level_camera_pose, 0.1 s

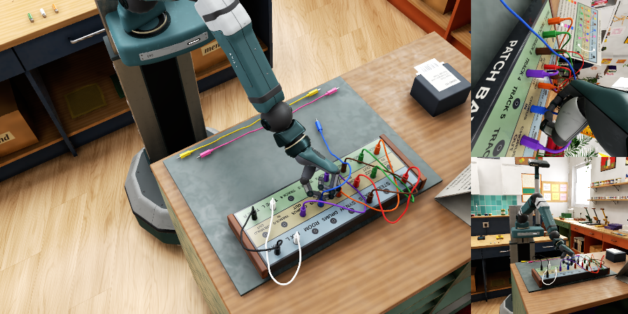R 132 1055 609, -6 72 -69, 100 0 -9, 0, tips 19 40 105, 18 56 111, 7 45 63. Base. Camera 1147, -6 81 58, 100 7 0
R533764402494572431600500491000t500500500i500500500m500500500 B500500500

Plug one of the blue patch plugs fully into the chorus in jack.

R533764403493572431600501491007t498486502i499512497m499500508
